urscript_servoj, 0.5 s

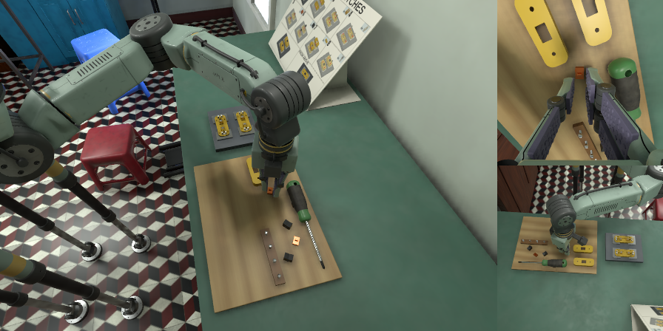R joints -44 99 82 100 -101 -96 47, 726 -60 54, -1 0 -100, 97 -25 0, 14. Torso joints 547. Camera 650 -358 552, 5 58 -81, 99 -11 -2
servoj([-0.7715, 1.7301, 1.4382, 1.7501, -1.7573, -1.6732, 0.8261])
rq_move(225)
set_torso([0.547])

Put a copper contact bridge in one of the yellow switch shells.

servoj([-0.7764, 1.7236, 1.4429, 1.7607, -1.7447, -1.6650, 0.8227])
